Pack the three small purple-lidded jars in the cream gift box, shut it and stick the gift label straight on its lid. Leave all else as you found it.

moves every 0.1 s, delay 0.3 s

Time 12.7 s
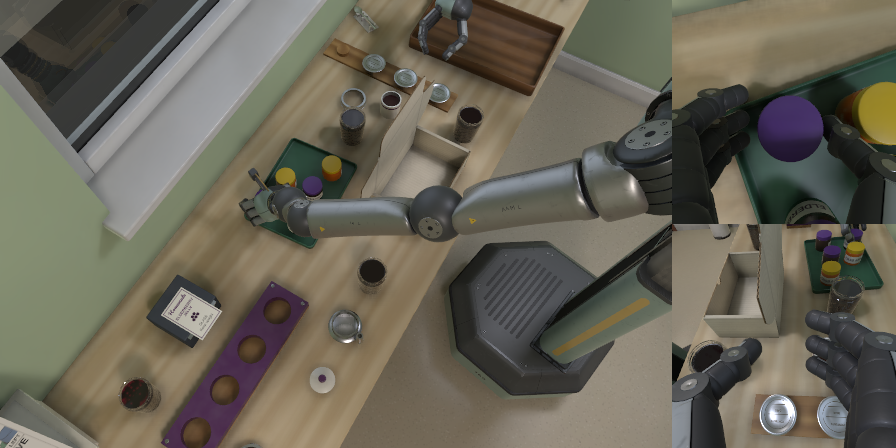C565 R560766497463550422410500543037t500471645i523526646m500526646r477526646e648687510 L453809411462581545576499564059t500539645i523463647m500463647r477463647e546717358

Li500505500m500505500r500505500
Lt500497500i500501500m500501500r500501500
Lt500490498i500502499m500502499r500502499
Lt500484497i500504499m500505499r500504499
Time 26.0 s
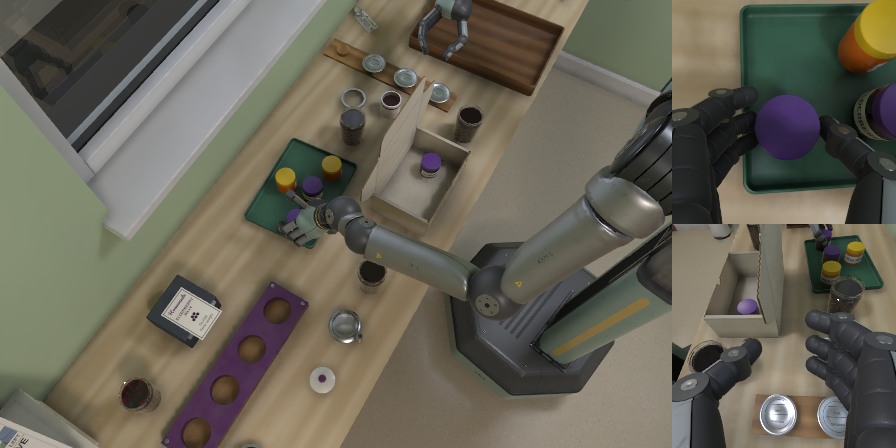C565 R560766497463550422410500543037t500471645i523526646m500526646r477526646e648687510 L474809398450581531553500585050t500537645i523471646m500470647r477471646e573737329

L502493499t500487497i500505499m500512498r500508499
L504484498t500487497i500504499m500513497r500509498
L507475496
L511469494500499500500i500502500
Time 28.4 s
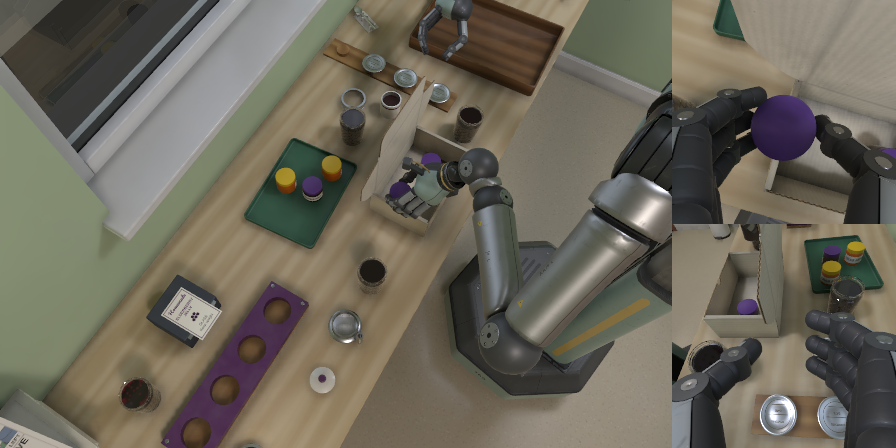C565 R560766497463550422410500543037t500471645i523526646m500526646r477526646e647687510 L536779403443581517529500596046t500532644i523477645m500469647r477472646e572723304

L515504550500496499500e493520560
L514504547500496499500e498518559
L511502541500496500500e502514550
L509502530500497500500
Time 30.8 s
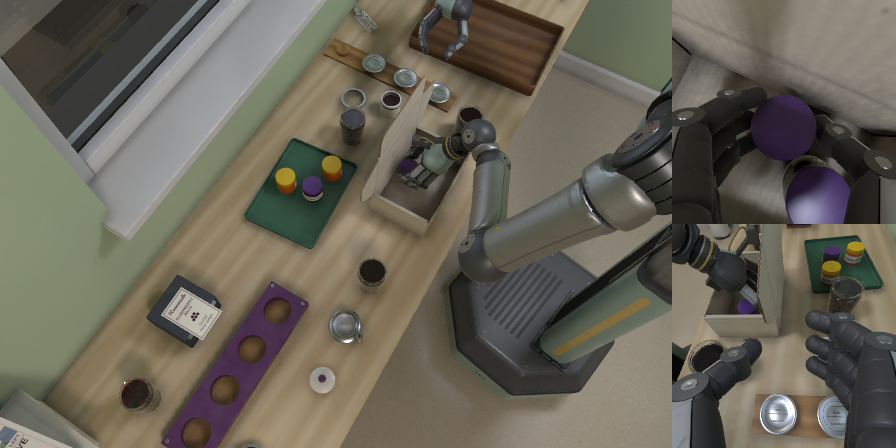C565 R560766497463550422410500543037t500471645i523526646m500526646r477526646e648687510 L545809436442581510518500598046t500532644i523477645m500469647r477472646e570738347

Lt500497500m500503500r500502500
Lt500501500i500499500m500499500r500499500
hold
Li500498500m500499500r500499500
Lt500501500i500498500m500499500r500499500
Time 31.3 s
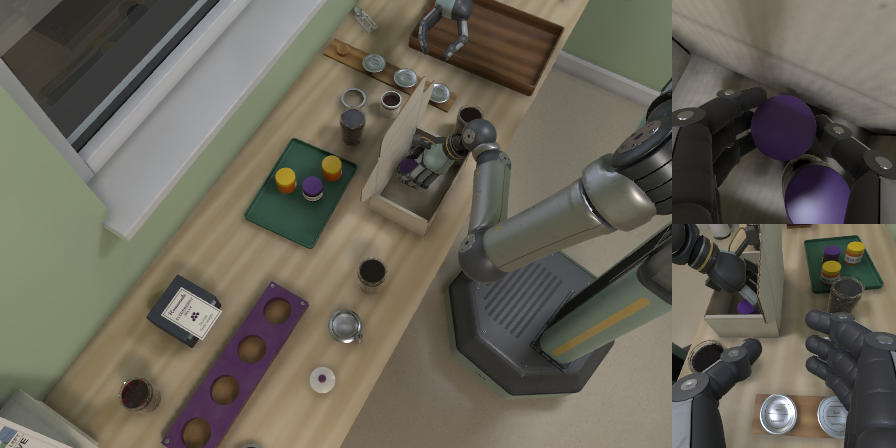C565 R560766497463550422410500543037t500471645i523526646m500526646r477526646e648687510 L545809436442581510518500598046t500533645i523477645m500468647r477472646e570739347

Lt500503500i500497500m500497500r500497500
Lt500507500i500491501m500494500r500492500
Li500488501
Lt500504500m500498500
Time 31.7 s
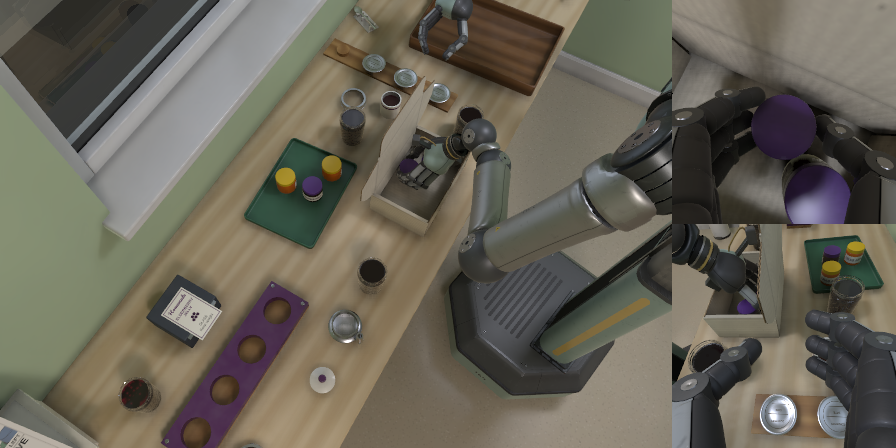C565 R560766497463550422410500543037t500471645i523526646m500526646r477526646e648687510 L545809436442581510518500598050t500534645i523476645m500467647r477470646e570739347

Lt500501500
Li500497500
hold
hold
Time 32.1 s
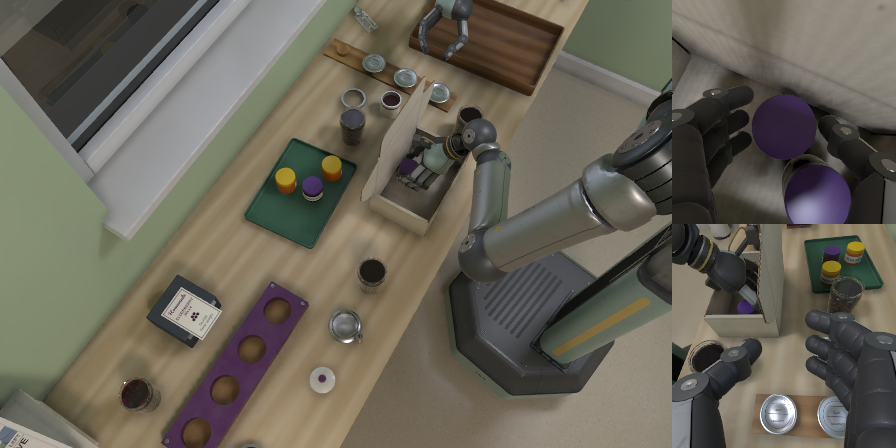C565 R560766497463550422410500543037t500471645i523526646m500526646r477526646e648687510 L545809436442581510518500598060t500540645i523465646m500462647r477463646e570739347

L501498499
L501496499
L500492499
L500484500
L500476499
L499470495500501500500
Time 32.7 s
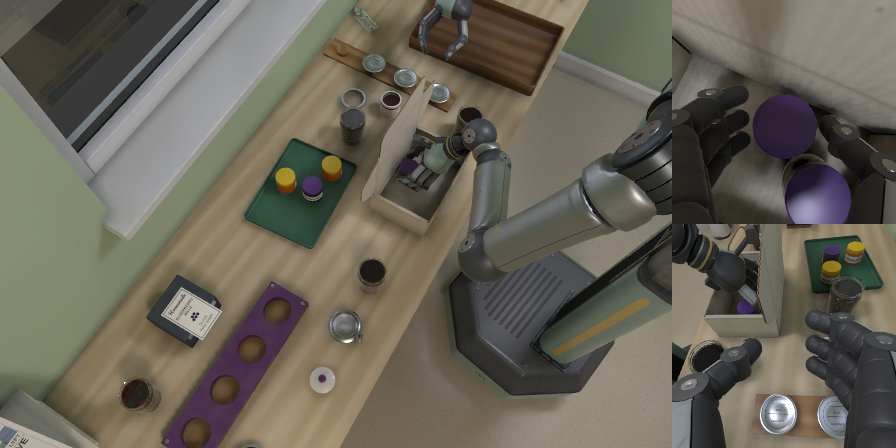C565 R560766497463550422410500543037t500471645i523526646m500526646r477526646e648687510 L545808436442581510518500598060t500540645i523462646m500462647r477462646e570738347

L498467489500502500500
L495469479500504500500
L493475469500506500500
L492483463500507500500
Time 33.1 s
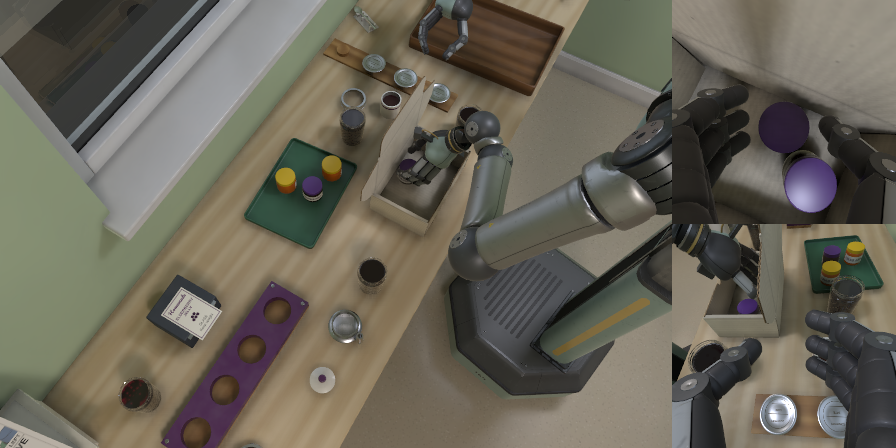C565 R560766497463550422410500543037t500471645i523526646m500526646r477526646e648687510 L545799435442581511518500598060t500540645i523462646m500462647r477462646e564734346

L492488461500507500500
L492491462500507501500e529500444
L492492466500507501500e538502447
L493492470500506501500e547505455
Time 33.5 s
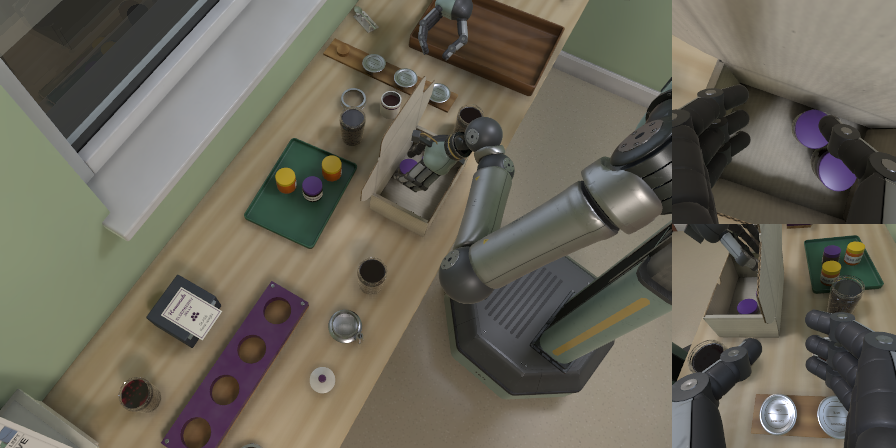C565 R560766497463550422410500543037t500471645i523526646m500526646r477526646e648687510 L542788423444581516527500596060t500540645i523462646m500462647r477462646e559728331

L492493470501506501500e556506460
L492493470501505501500e561505466
L491493469500505501500e562505475
L490493468500506501500e556503484
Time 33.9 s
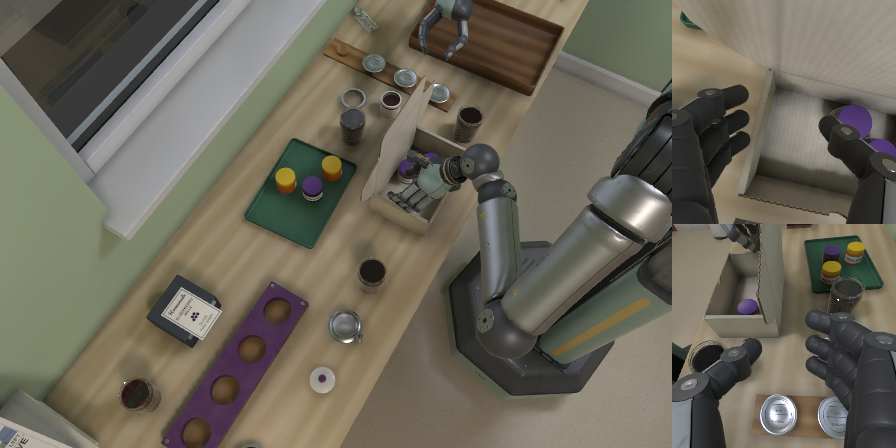C565 R560766497463550422410500543037t500471645i523526646m500526646r477526646e648687510 L539785408446581522537500593060t500540645i523462646m500462647r477462646e576729308

L487494468500507500500e544502491
L481496470499507500500e524500496
L477499473499508500500e502496495
L468503478500509500500e482493495
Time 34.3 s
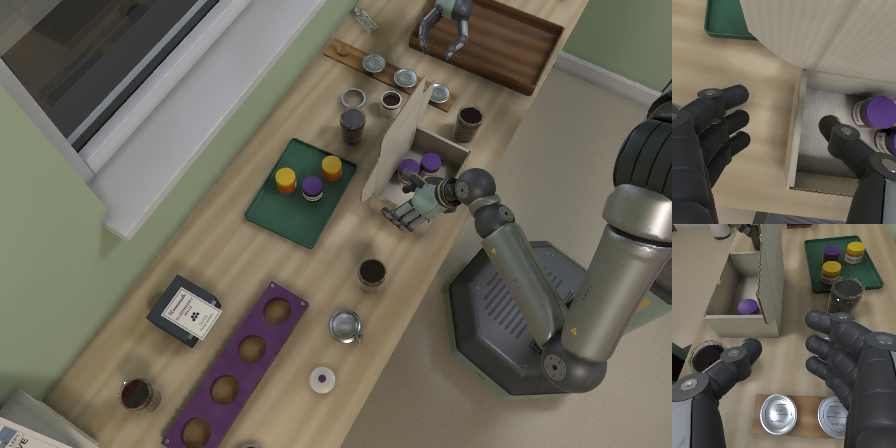C565 R560766497463550422410500543037t500471645i523526646m500526646r477526646e647688510 L535782396447581527545499589060t500540645i523462646m500462647r477462646e602730297

L459506485500510500500
L452508491500511500500
L449510496500511500500
L450510501500510500500
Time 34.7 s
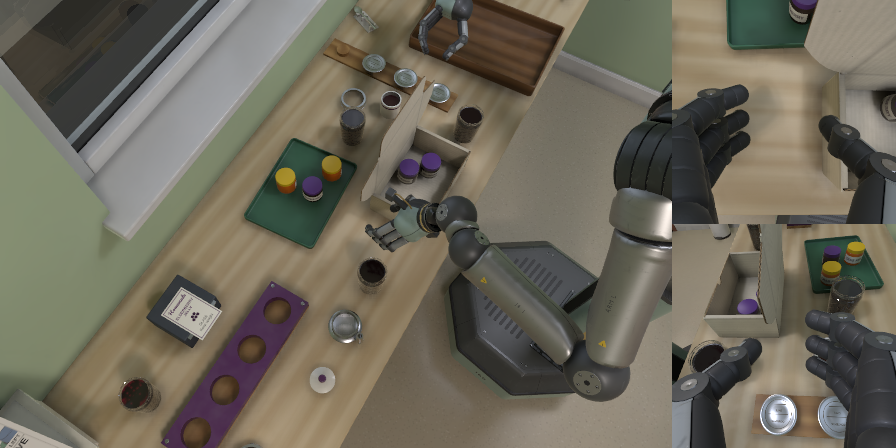C565 R560766497463550422410500543037t500471645i523526646m500526646r477526646e647688510 L525782384451581533555500583060t500540645i523462646m500462647r477462646e606728294

L454510506500510500500
L463509516500511500500
L472509527500511501500
L481510538499510501500
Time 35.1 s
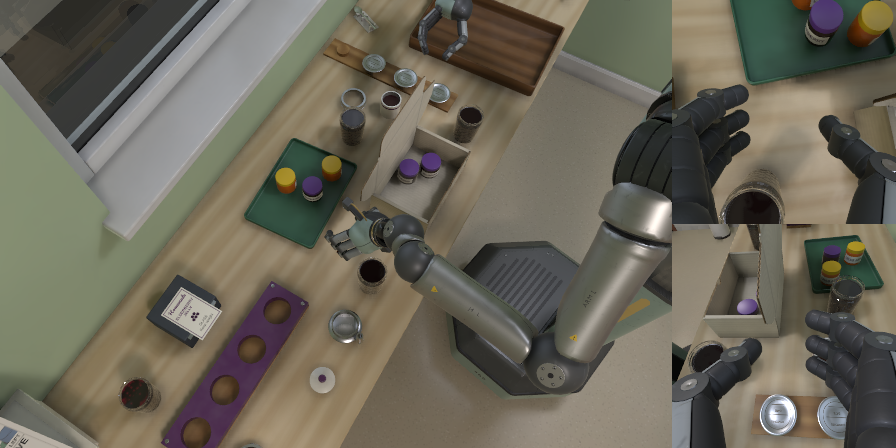C565 R560766497463550422410500543037t500471645i523526646m500526646r477526646e647688510 L503786382457581540568499574060t500540645i523462646m500462647r477462646e589727297

L488509546500510500500
L491508549500510500500
L493508548500510500500
L494507541500508501500
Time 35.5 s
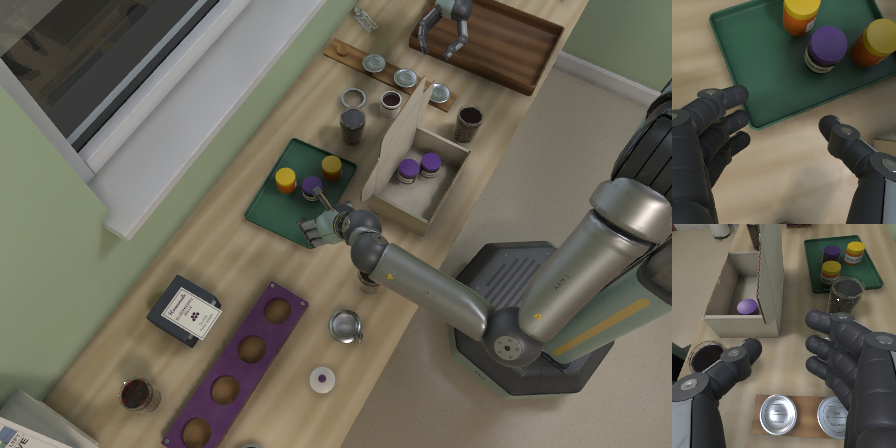C565 R560766497463550422410500543037t500471645i523526646m500526646r477526646e648687510 L490791393464581546579500562060t500540645i523462646m500462647r477462646e574728309

L496505531500506501500
L499502517
L501499505500501500500
hold
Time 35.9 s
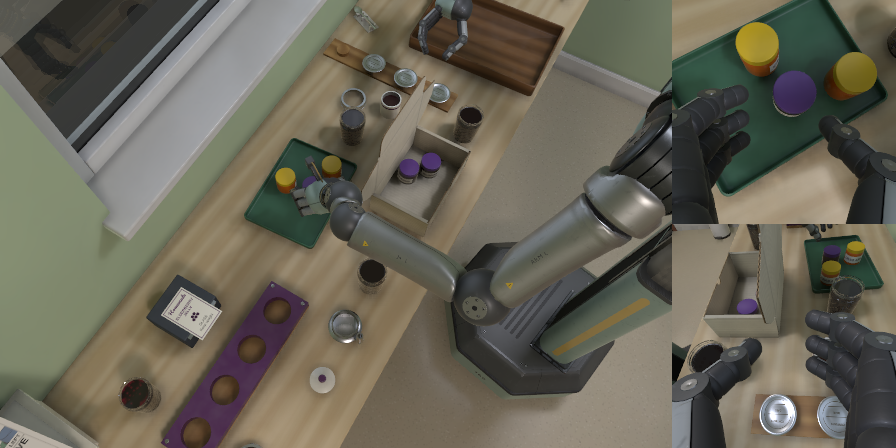C565 R560766497463550422410500543037t500471645i523526646m500526646r477526646e648687510 L485795413471581551587500550060t500540645i523462646m500462647r477462646e564730326

hold
hold
hold
L500507502
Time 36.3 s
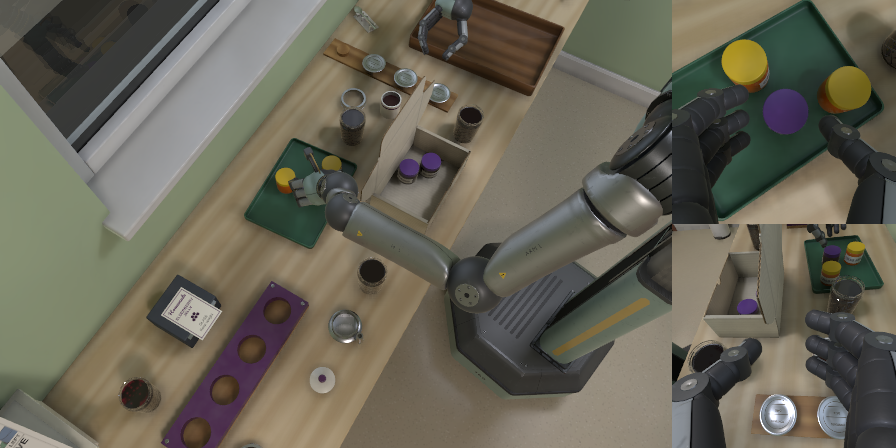C565 R560766497463550422410500543037t500471645i523526646m500526646r477526646e648687510 L485796417472581552588500547060t500540645i523462646m500462647r477462646e562730330

L499515504
L499520505
L499521504
L499517503
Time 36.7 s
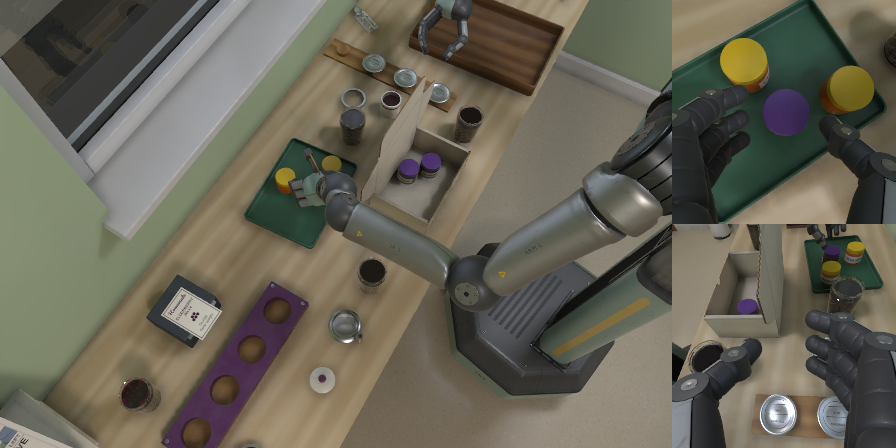C565 R560766497463550422410500543037t500471645i523526646m500526646r477526646e648687510 L484799418472581552588500547060t500540645i523462646m500462647r477462646e562730331

L500513502
L501507501
hold
hold
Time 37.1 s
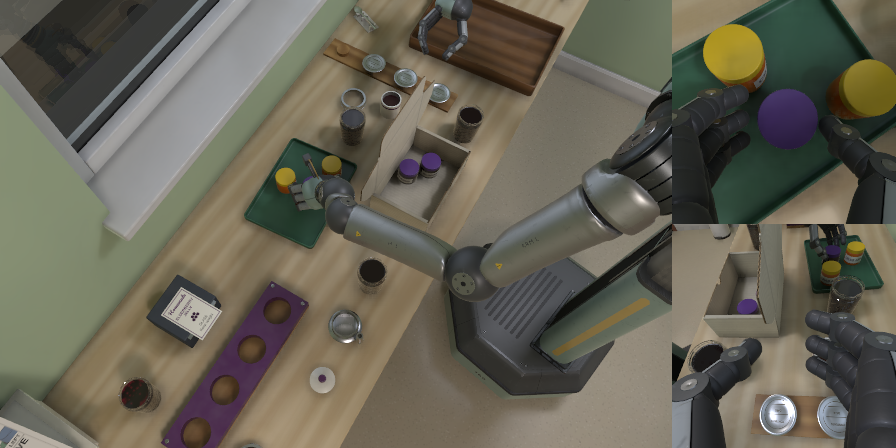C565 R560766497463550422410500543037t500471645i523526646m500526646r477526646e648687510 L483807420472581552588500547060t500540645i523462646m500462647r477462646e562732336

hold
Lt500498500i500501500m500502499r500502500
Lt500495500i500505500m500505499r500505500
Lt500491500m500505500
Lt500495500i500505500m500505500r500505500
Lt500501500i500505500m500505500r500505500
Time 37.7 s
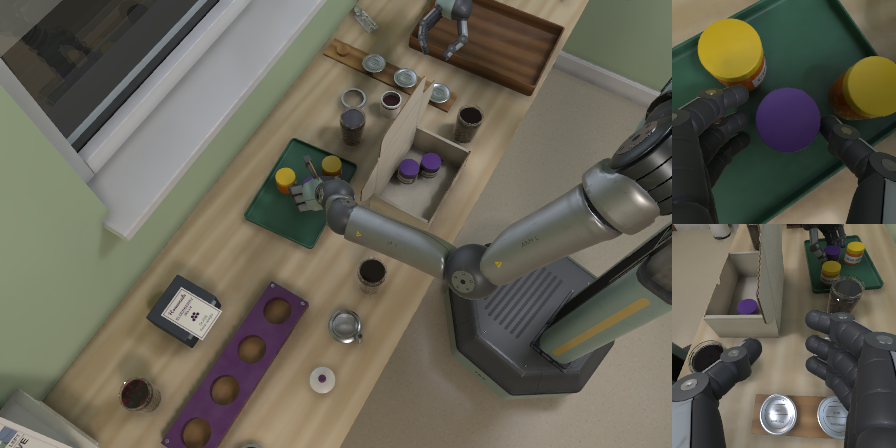C565 R560766497463550422410500543037t500471645i523526646m500526646r477526646e648687510 L483808420472581552588500547058t500539645i523463646m500463647r477463646e562732337

Lm500501500r500505500
Lt500497500i500500501r500501500
Lt500490499i500502500m500503500r500502500
Lt500485497i500504499m500506499r500504499
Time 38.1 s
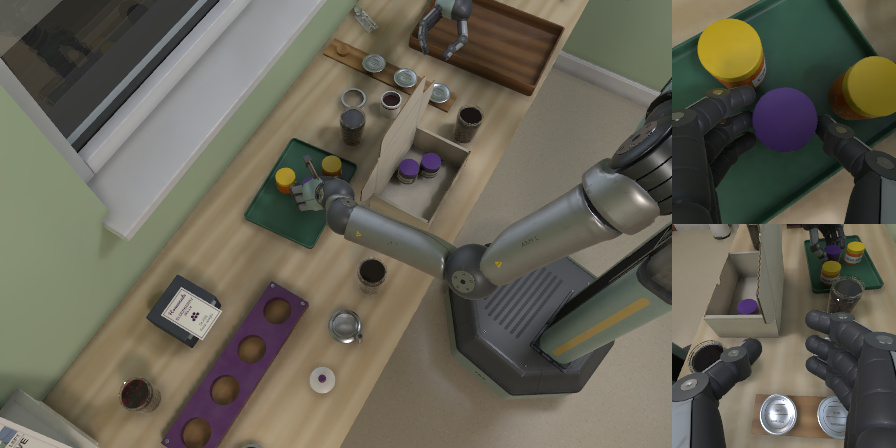C565 R560766497463550422410500543037t500471645i523526646m500526646r477526646e648687510 L483808420472581552588500547050t500536645i523469646m500468646r477469646e562732337

Lt500485497i500506499m500508499r500505499
L501497499t500486497i500506499m500512498r500506499
L502489498i500507499m500514497e496496495
L503479496t500487497m500515497r500505499
L504473491
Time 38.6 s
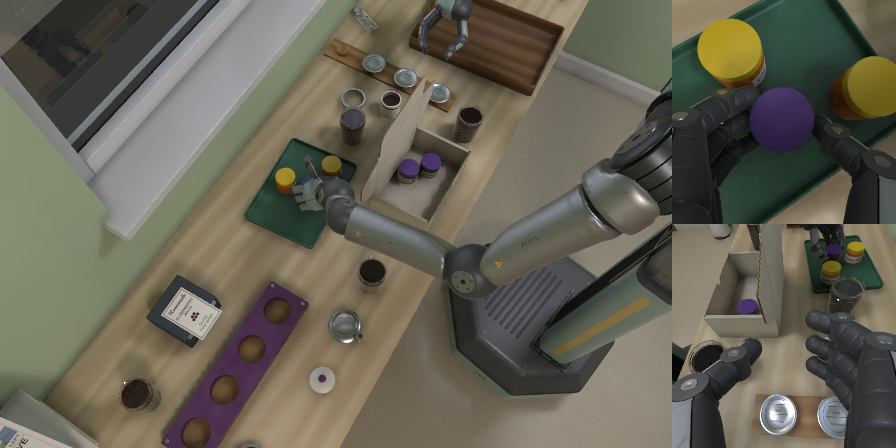C565 R560766497463550422410500543037t500471645i523526646m500526646r477526646e648687510 L483808420472581552588500547047t500531644i523471646m500466647r477472646e562732337

L507472486
L508474476500499500500
L510480468500498500500
L512487459500498500500
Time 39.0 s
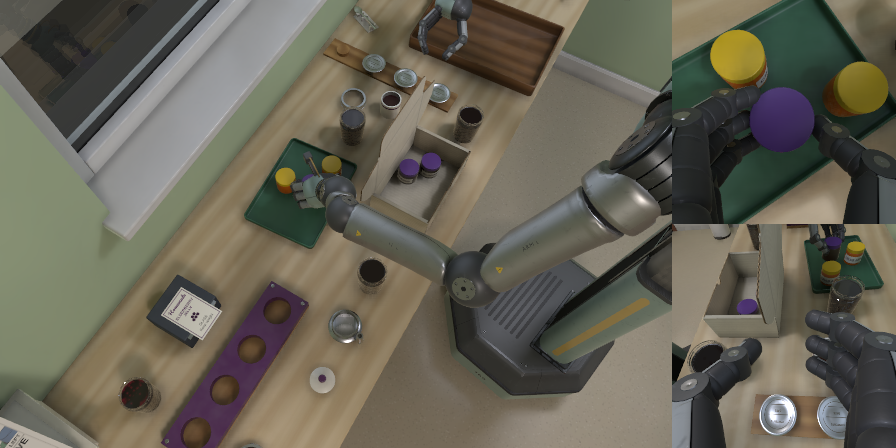C565 R560766497463550422410500543037t500471645i523526646m500526646r477526646e648687510 L484802418472581552588500547046t500531645i523473646m500467647r477473646e562731332

L515492454500498500500
L520493457500497500500
L526492462500497500500
L534490471500497500500
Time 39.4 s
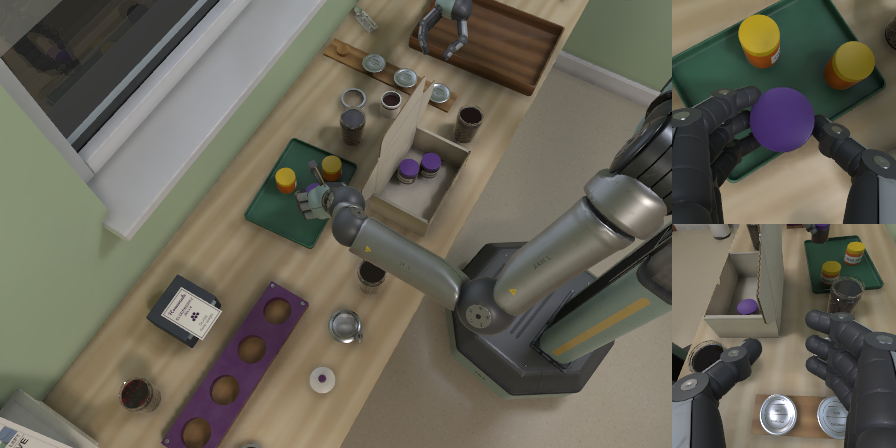C565 R560766497463550422410500543037t500471645i523526646m500526646r477526646e648687510 L488793405471581551587500550046t500531645i523473646m500467647r477473646e567728318

L542487479500497500500
L546486488500497500500
L547486496500498500500t500488497i500505499m500513497r500504499e529495480
L547488506500498500500e525499488
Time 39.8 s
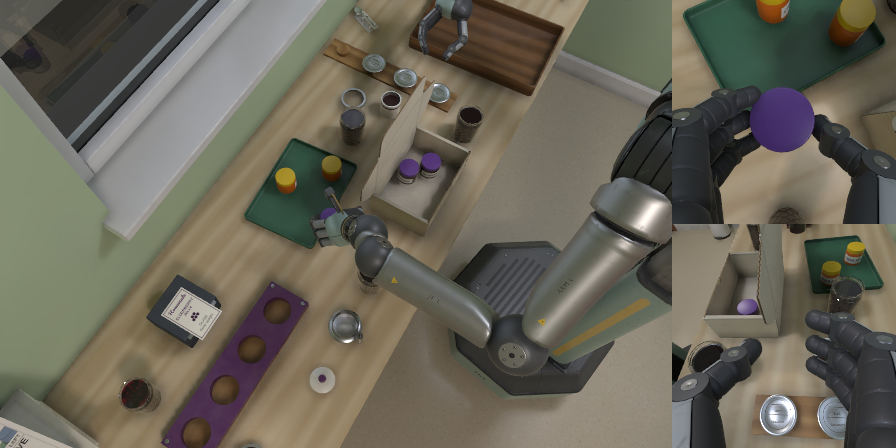C565 R560766497463550422410500543037t500471645i523526646m500526646r477526646e648687510 L499790388469581550585500553046t500531645i523473646m500467647r477473646e578725302

L544491516500497500500e521506497
L540495527500497500500e516513507
L538497535500497500500e513518516
L537497539501497500500e513521521
